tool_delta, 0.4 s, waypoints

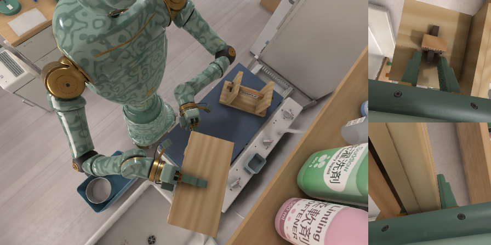R 93 546 -21, 96 0 -27, 0 -100 0, 26. L 98 621 106, 26 1 -97, 0 -100 -1, 29. Base. Camera 1776, 7 95 29, 100 -7 0

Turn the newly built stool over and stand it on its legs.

R500502499499500499490 L501501487501501500501 B500500500
